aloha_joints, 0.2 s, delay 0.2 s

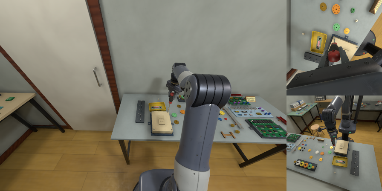R joints 6 36 62 0 81 47, 579 -54 1034, 1 0 -100, -80 -60 0, 32. Torso joints 469. Base. Camera 27 155 1505, 77 1 -64, 2 -100 0
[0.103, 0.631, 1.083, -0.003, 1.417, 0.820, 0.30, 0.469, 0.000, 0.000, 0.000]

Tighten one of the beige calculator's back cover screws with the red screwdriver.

[0.100, 0.633, 1.080, -0.002, 1.419, -0.114, 0.21, 0.469, 0.000, 0.000, 0.000]
